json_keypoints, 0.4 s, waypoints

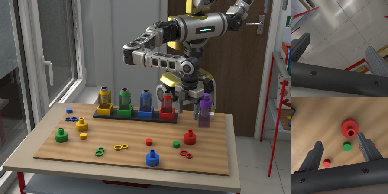R 483 -348 128, -1 0 -100, 95 31 -1, 68. L 277 293 455, 0 0 -100, 0 100 0, 110. Base. Camera 1627 -1169 847, -80 43 -42, 48 88 0
{"right": {"points": [484.5, -348.1, 248.5, 441.4, -361.3, 129.0, 524.7, -334.3, 128.0]}, "left": {"points": [277.0, 293.4, 574.6, 277.1, 358.5, 454.7, 277.0, 228.5, 454.6]}, "base": [0.0, 0.0, 0.000]}

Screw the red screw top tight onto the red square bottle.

{"right": {"points": [512.6, -351.2, 214.4, 472.2, -369.4, 94.6, 552.2, -333.8, 94.2]}, "left": {"points": [276.9, 293.5, 574.7, 277.0, 358.5, 454.7, 276.9, 228.5, 454.7]}}
